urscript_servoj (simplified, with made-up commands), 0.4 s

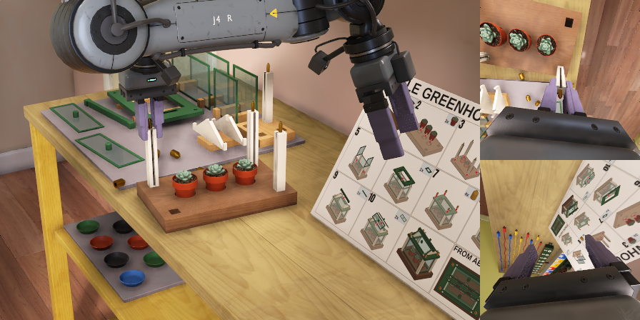R joints -13 20 -15 113 22 -81 34, 406 -304 261, 32 -22 -92, 56 83 0, 94. L joints -22 28 -65 109 31 -72 141, 79 81 139, 0 -1 -100, -97 -23 0, 17. Torso joints 726. Base. Camera -17 -1251 688, 18 89 -42, 98 -20 0
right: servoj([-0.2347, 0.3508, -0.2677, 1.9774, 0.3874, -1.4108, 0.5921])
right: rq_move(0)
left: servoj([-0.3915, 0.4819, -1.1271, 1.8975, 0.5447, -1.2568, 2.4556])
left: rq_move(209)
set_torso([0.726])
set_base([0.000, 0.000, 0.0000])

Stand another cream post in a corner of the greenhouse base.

right: servoj([-0.2345, 0.3514, -0.2676, 1.9789, 0.3875, -1.4124, 0.5920])
left: servoj([-0.3794, 0.4809, -1.1422, 1.8942, 0.5603, -1.2671, 2.4534])
left: rq_move(168)
